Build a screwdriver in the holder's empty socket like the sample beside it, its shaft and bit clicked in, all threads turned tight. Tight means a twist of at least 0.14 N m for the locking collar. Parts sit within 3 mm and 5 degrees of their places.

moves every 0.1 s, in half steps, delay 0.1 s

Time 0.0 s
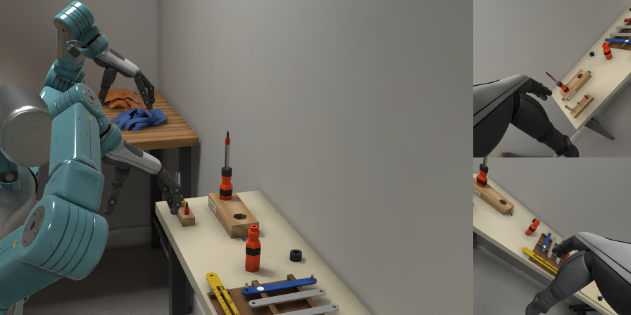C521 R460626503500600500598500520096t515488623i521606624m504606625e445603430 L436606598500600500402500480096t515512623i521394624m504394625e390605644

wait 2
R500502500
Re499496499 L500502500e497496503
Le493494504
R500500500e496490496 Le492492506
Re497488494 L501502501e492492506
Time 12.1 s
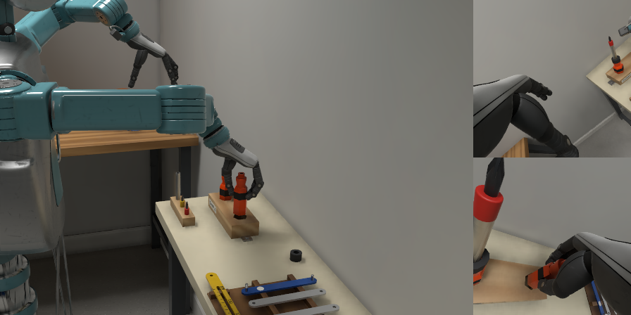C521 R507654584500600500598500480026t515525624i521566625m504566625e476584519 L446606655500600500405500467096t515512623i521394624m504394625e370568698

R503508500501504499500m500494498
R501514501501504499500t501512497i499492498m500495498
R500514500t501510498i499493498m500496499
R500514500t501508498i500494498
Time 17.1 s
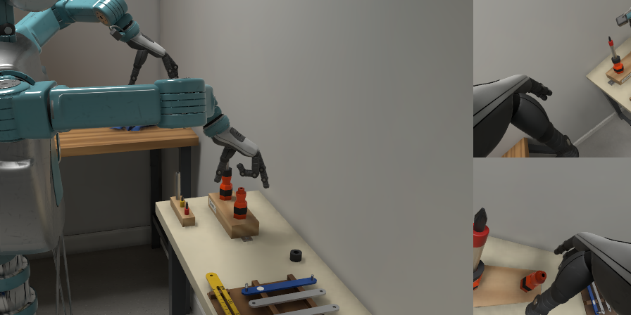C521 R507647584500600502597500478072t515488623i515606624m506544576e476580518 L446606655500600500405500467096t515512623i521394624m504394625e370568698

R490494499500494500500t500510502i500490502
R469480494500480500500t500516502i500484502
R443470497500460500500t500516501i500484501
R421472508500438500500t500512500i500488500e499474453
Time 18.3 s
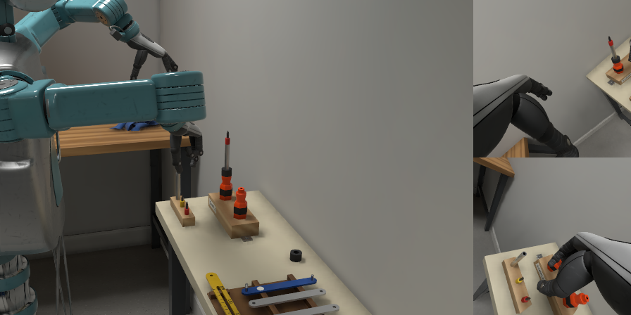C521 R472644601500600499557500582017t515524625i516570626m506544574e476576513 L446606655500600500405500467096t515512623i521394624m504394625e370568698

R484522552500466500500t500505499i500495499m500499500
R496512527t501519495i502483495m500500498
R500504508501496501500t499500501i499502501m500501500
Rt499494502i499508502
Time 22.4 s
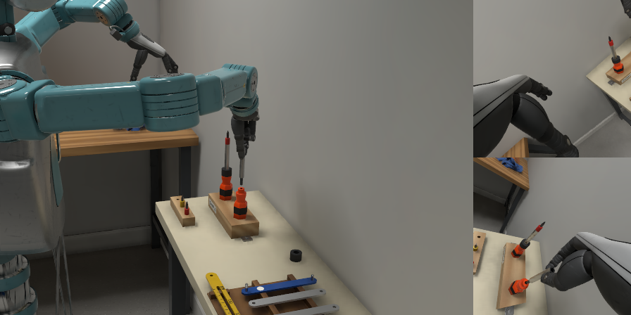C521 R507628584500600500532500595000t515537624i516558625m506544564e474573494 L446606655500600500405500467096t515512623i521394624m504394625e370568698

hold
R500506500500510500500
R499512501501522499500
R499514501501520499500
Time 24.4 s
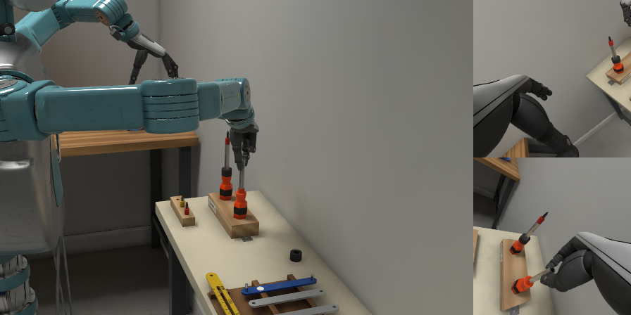C521 R507635584500600501542499591002t515535625i516560625m507544564e474575494 L446606655500600500405500467096t515512623i521394624m504394625e370568698

Rt501495500i500503500m500500501
Rm500498503
Rt500498500m500499507
hold
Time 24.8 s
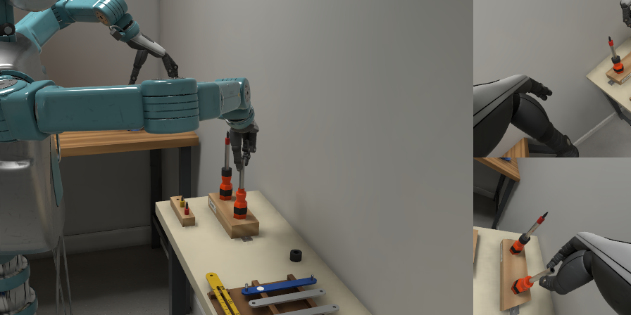C521 R507635584500600501542499591008t515530625i515563625m507543565e474575494 L446606655500600500405500467096t515512623i521394624m504394625e370568698

R500490500m500500504
R500476500m500500502e497482500
R500468500m500500502
R500472500499500501500m500500502
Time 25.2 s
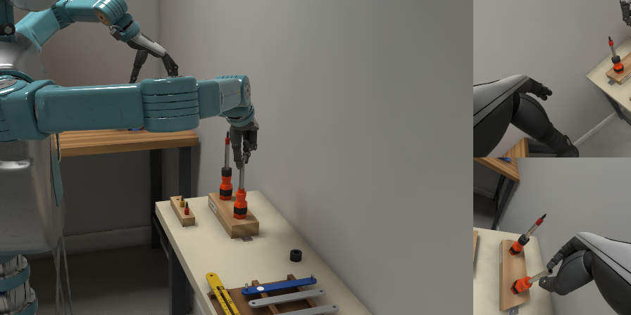C521 R507633584500600501542499591009t515529625i516563625m507543571e474573494 L446606655500600500405500467096t515512623i521394624m504394625e370568698

R500484500
R500492500m500501502
hold
hold
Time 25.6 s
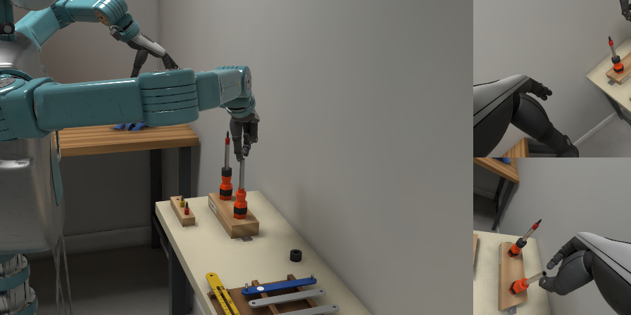C521 R507629584500600500542500591009t515529625i516563625m507543573e474571494 L446606655500600500405500467096t515512623i521394624m504394625e370568698

Rt500503500i500499500
Rt500506500i500495500
hold
Rt500506500i500495500
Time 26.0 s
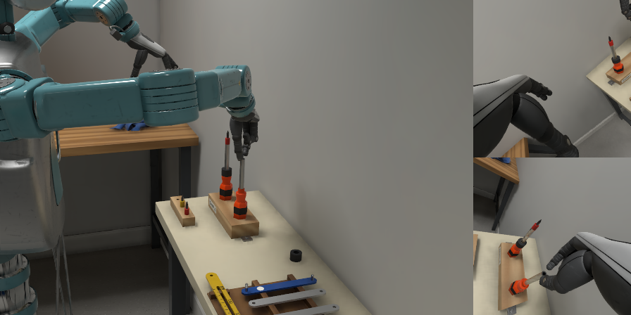C521 R507628584500600500542500591004t515533625i516561626m507544574e474571494 L446606655500600500405500467096t515512623i521394624m504394625e370568698

Rt500505500i501495500
Rt500505500i501495500
Rt500505500i501494500
Rt500503500
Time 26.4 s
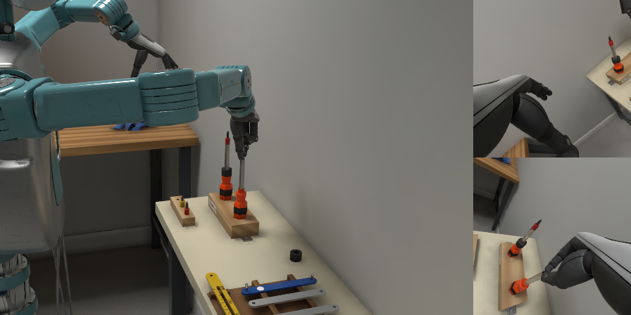C521 R507628584500600500542500591000t515539625i516555626m507544574e474571494 L446606655500600500405500467096t515512623i521394624m504394625e370568698

Rt501506498i501494498m500500499
R500504500t501511496i502490496m500500497
R500506500i502490496
R500510500t500505499i500495499m500500497
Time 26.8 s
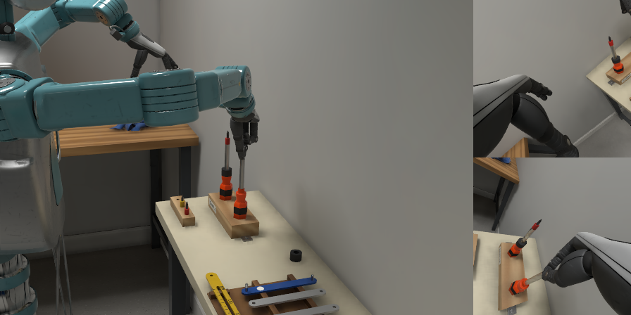C521 R507629584500600500542500591000t515542624i517552625m507544572e474571494 L446606655500600500405500467096t515512623i521394624m504394625e370568698

R500514500t500504499i500496499m500500497
R500518500t500507498i500493498m500500497
R500524497t501512496i502489496m500500497
R500530497m500500497
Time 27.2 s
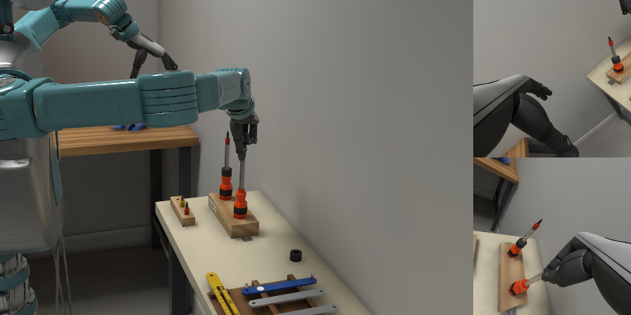C521 R507630584500600501542499591000t515541625i517551625m507544569e474572494 L446606655500600500405500467096t515512623i521394624m504394625e370568698

R500534497m500500497
R499536496m500500497
R500536494496500501500
R500530494t501512496m500501498
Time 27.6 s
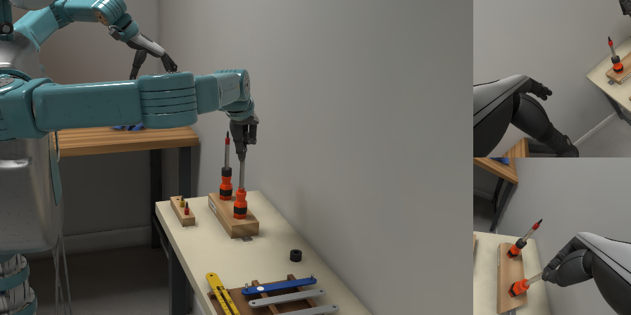C521 R507630585501600502543498590000t515541625i517551626m507544565e474573494 L446606655500600500405500467096t515512623i521394624m504394625e370568698

R499522496
R500512497
R500502497
R500494497m500500499
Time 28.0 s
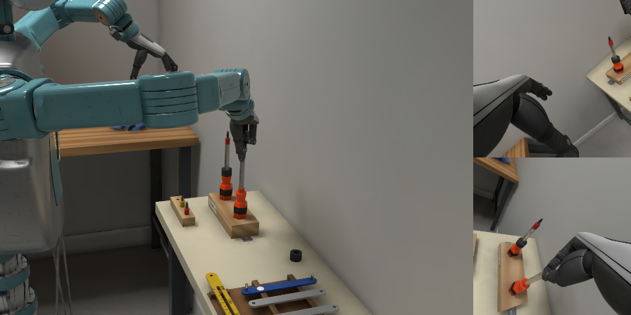C521 R507630584501600501543499590000t515542625i517551626m507545563e474572494 L446606655500600500405500467096t515512623i521394624m504394625e370568698

R500488500
R500488500t501511496i501490496
hold
Rt501512496i501489496
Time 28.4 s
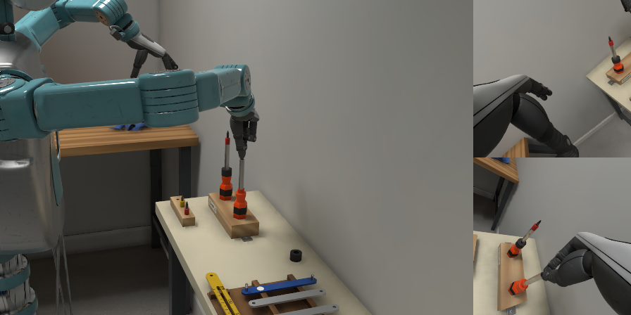C521 R507628584500600500542500591000t515542624i517552626m507545563e474572494 L446606655500600500405500467096t515512623i521394624m504394625e370568698

hold
R500500500t502511496
Rt502510497i502490496
Rt502509497i502491497
Rt501504499i501496499m500500501
Rt501504498m500500503
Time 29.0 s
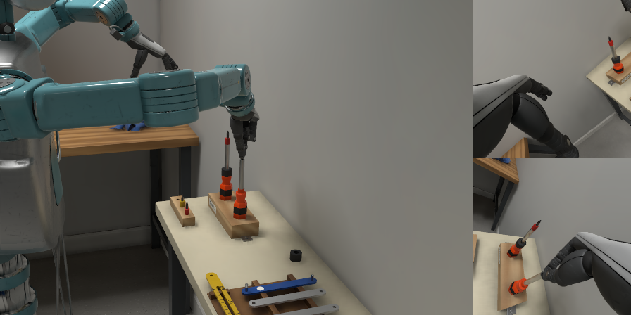C521 R507628584500600500543500591000t515542625i517552626m507545563e474572494 L446606655500600500405500467096t515512623i521394624m504394625e370568698

Rt501501499i500500499m500499504
Rt500488502i500514503m499497514
Rt500474503i500535503m498511542
Rt500456500i504544500m499542555
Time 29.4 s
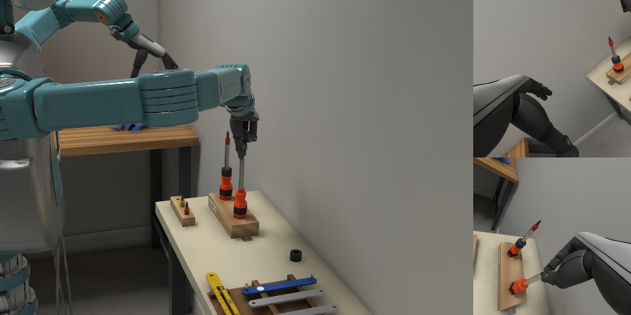C521 R507628584500600500542500591000t515535626i517559627m506541574e474571494 L446606655500600500405500467096t515512623i521394624m504394625e370568698

Rt501464498i506536496m500558543
Rt501473496i506519496m502545517
Rt500485497i504512497m501522502
Rm501512499
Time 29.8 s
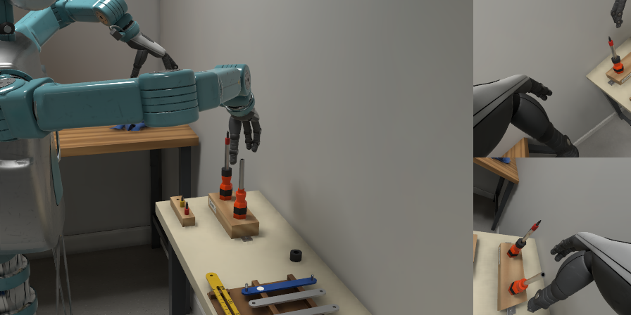C521 R507628584500600500542500591092t515493624i523601625m506597626e474572494 L446606655500600500405500467096t515512623i521394624m504394625e370568698

Ri500503499
Rt500503501i500496501m500499500
R513506487500494497500t500509502i500490501m500491500
R530514468497486494500t500513501i500486501m500488500
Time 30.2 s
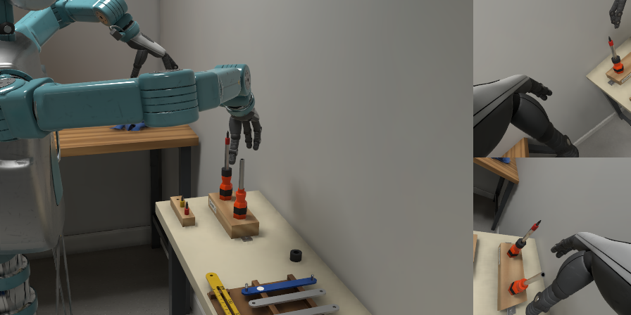C521 R507628584501600500542500591096t515490624i524603625m506603625e474572494 L446606655500600500405500467096t515512623i521394624m504394625e370568698

R545534449497480492500t500512500i500488500m500488500e497524475
R554556441496476490500t500510500i500488500m500488500
R557572438497476489500t500511500i500488500m500488500
R555578439497476489500t500513500i500488500m500488500
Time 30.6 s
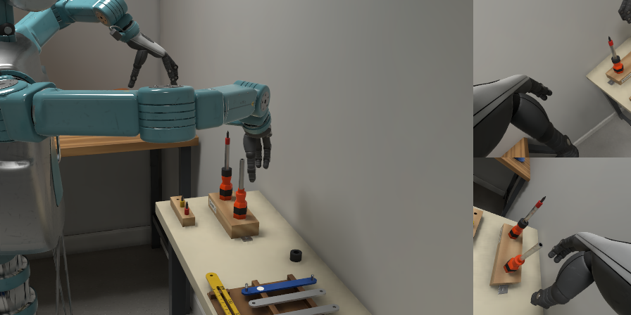C521 R517637573507600498528500596067t515505625i524586625m506587625e473577490 L446606655500600500405500467096t515512623i521394624m504394625e370568698

R554580441497476489500t500511500i500489500m500489500
R552582442497476489500t500509500i500495500m500495500
R552582442499476490500t500503500i500497500m500496500
R551580444500476489500t500503500
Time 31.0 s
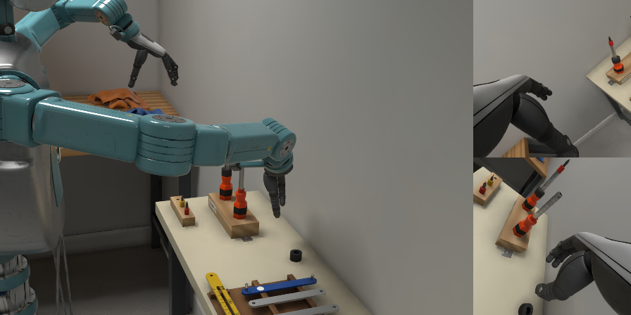C521 R529654560514599498511500599042t515518625i524575625m506575625e473590488 L446606655500600500405500467096t515512623i521394624m504394625e370568698

R544568451499480490500t500501500i500498500
R533552462499486493500i500499500
R520528477500492494500t500501500
R509510492
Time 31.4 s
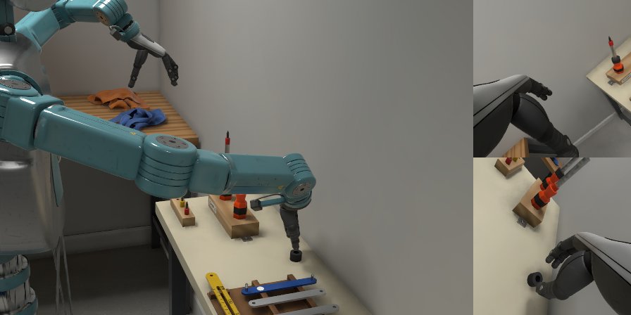C521 R537667551520598501498500600039t515519625i524573625m506573625e472601491 L446606655500600500405500467096t515512623i521394624m504394625e370568698

hold
hold
R501518501e504502510
R504538501499498499500
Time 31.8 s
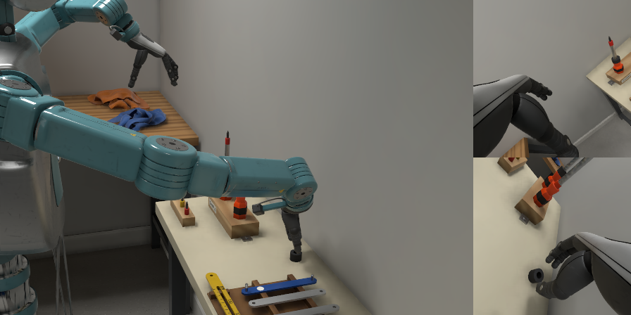C521 R538668550521598501498499600039t515520625i524573625m506573625e472602492 L446606655500600500405500467096t515512623i521394624m504394625e370568698

R501540501
R499530501
R500516500
hold
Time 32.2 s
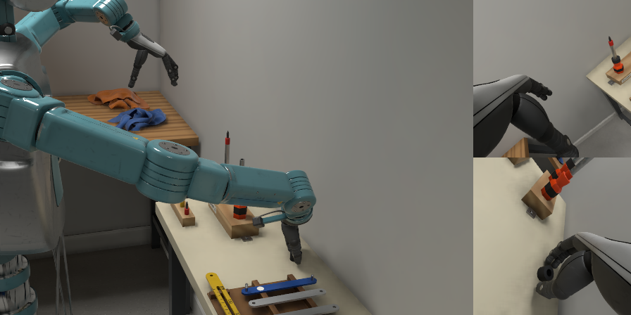C521 R538675550521598501497500600039t515520625i524573625m506573625e472605495 L446606655500600500405500467096t515512623i521394624m504394625e370568698

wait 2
Rt500506500i500495500m500495500
Rt500511500
Rt500506500i500495500m500495500
Rt500505500i500495500m500495500
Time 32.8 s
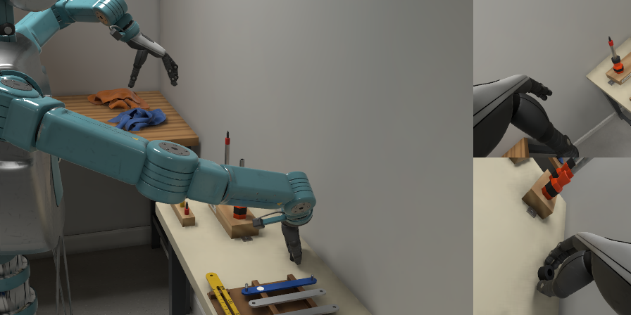C521 R538675550521598501497500600030t515525625i524569625m506570625e472605496 L446606655500600500405500467096t515512623i521394624m504394625e370568698

Rt500501500i500499500m500499500
Rt500506498i500497499m500498499
Rt501510497i499496498m500496498
Rt501511497i499494499m500495498
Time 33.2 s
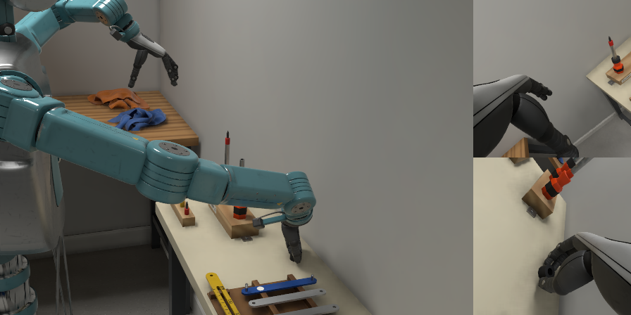C521 R538675550521598501497500600022t515529624i524566625m506567625e472605496 L446606655500600500405500467096t515512623i521394624m504394625e370568698

R497490503500498500500m500495498
R494470506500494500500
R487442516500484500500t501510497i499494498
R476420527500472500500m500495498
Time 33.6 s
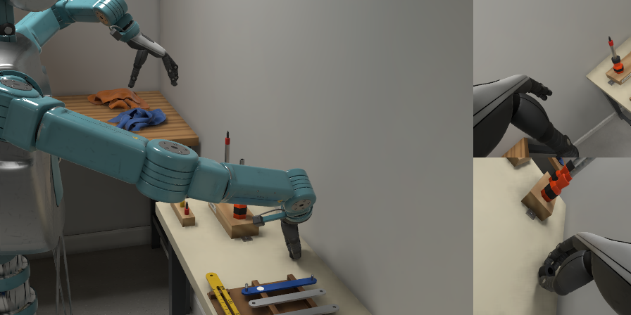C521 R538672551521598501495500600020t515531624i524565625m506566625e472604495 L446606655500600500405500467096t515512623i521394624m504394625e370568698

R466406537500460500500t501511497
R459404541499452501500m500494499e511454517
R455406548500446503500e513452533
R452408551501444501500
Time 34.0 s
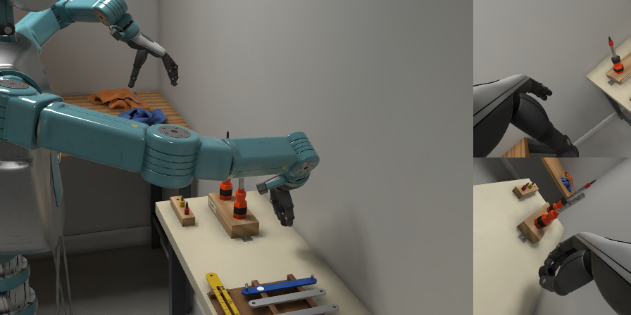C521 R531654558521598506469501595019t515531624i524565625m507565625e474596495 L446606655500600500405500467096t515512623i521394624m504394625e370568698

R448412555500440500500
R445416558500436500500
R442426564499434501500
R440438565499434501500
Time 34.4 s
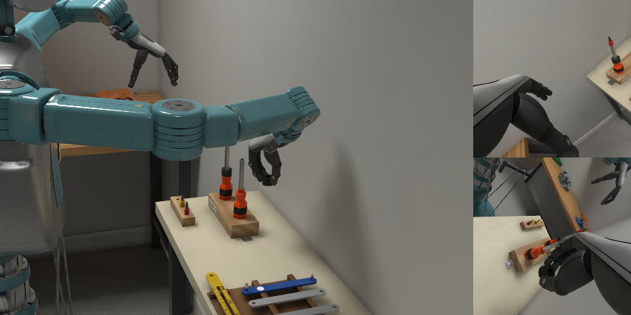C521 R520635570516598515431500573019t515531624i524565625m507565625e477587505 L446606655500600500405500467096t515512623i521394624m504394625e370568698

R445458561499440501500
R456484547499452501500
R470500530501470501500
R487504513501488501500
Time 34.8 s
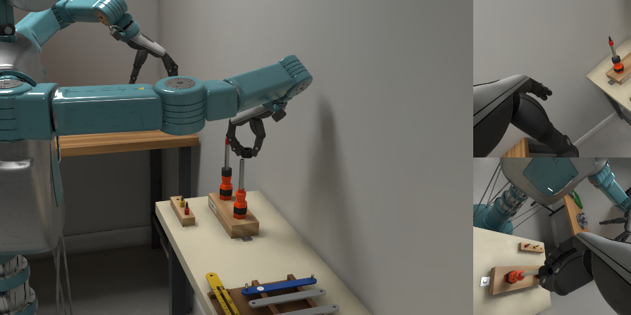C521 R509626582508598519407500537019t515531624i524565625m507565625e476583524 L446606655500600500405500467096t515512623i521394624m504394625e370568698

hold
hold
hold
hold
hold
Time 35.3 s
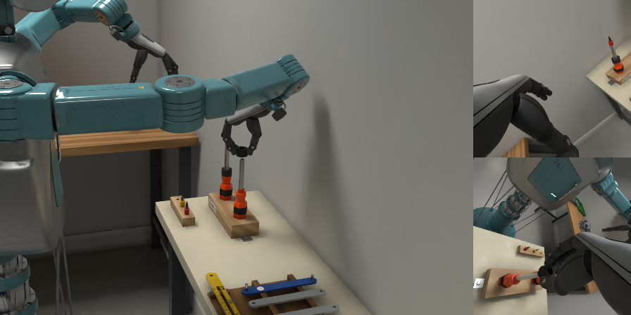C521 R507626584506598520405500532019t515531624i524565625m507565625e475583526 L446606655500600500405500467096t515512623i521394624m504394625e370568698

Re500508503
hold
Re499512501
hold
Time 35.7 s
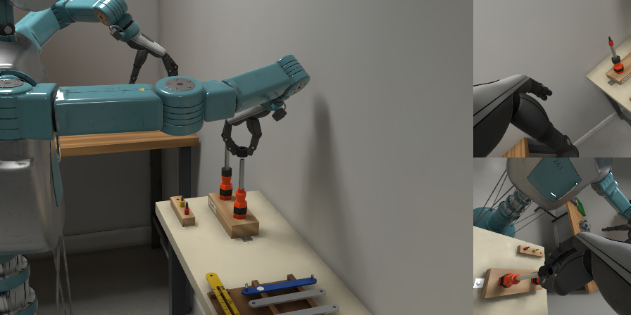C521 R507626584506598520405500532019t515531624i524565625m507565625e475584526 L446606655500600500405500467096t515512623i521394624m504394625e370568698

hold
hold
R503506500499500501500
R503512500496500504500
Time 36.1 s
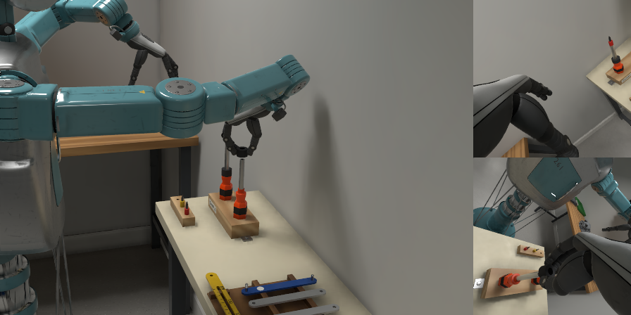C521 R507627584506598520405499532019t515531624i524565625m507565625e475585526 L446606655500600500405500467096t515512623i521394624m504394625e370568698

R503514500
R500514500
R500514500
R501514499
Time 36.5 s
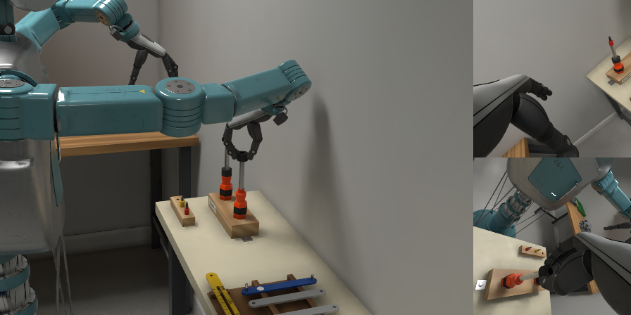C521 R507630584504598518405498532019t515531624i524565625m507565625e474586530 L446606655500600500405500467096t515512623i521394624m504394625e370568698

R500516500
R500518500
R500514500
R500508500
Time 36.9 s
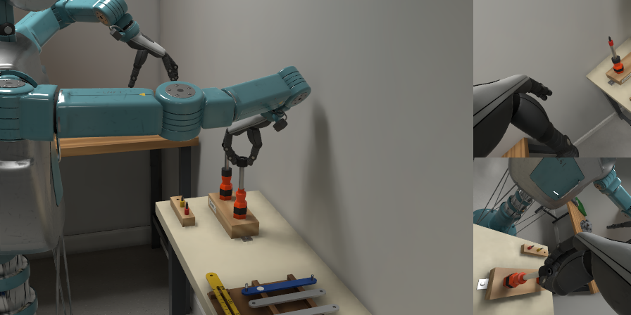C521 R508633584504598518405498532019t515531624i524565625m507565625e474588530 L446606655500600500405500467096t515512623i521394624m504394625e370568698

R500504500t500511497m499494497
hold
hold
hold
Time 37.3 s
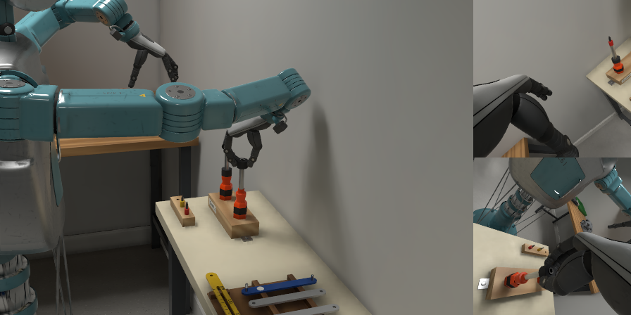C521 R508634584505598518405498532019t515531624i524565625m506565625e474588530 L446606655500600500405500467096t515512623i521394624m504394625e370568698

R500522500t500507499i500497500m500497499
R500544500
R500558500i500496499
R500556497t500508498
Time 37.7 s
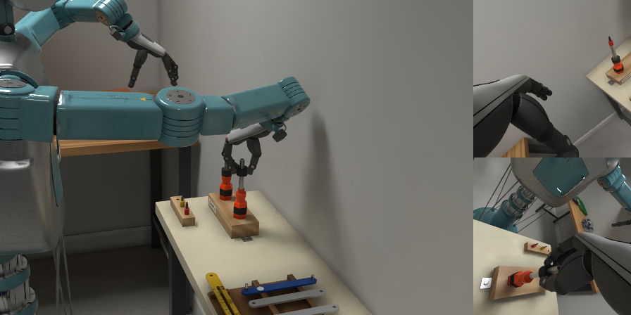C521 R508640584504598518405498532020t515531624i524565626m506565625e474591530 L446606655500600500405500467096t515512623i521394624m504394625e370568698

R500546497
R500532500500504500500
R500516500500524500500
R500506500499548499500
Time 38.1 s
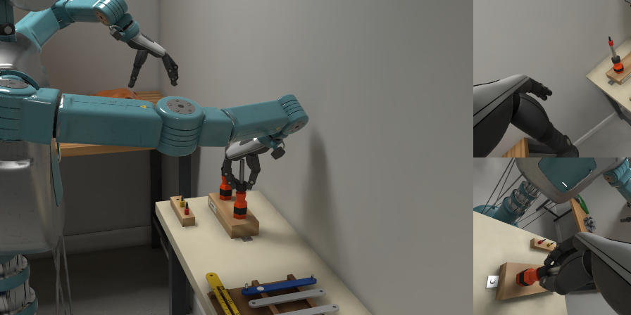C521 R508648584505598518406498535019t514531624i524565625m506565625e473596530 L446606655500600500405500467096t515512623i521394624m504394625e370568698

R497502497500560500500e511516398
R497502500501566501500t503509497i499496499m500495498
R496502501500584500500t503511497i499495499m500494498
R496502501500600500500
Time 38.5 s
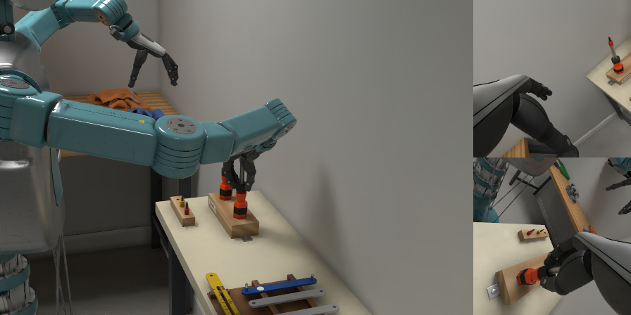C521 R507649583513598513431499572019t514531624i525565625m506565625e475599512 L446606655500600500405500467096t515512623i521394624m504394625e370568698

R496500501503598500500t503511497e492490415
R497500503503588500500
R499502504503582500500i498494498
R499502504501580501500e497496486
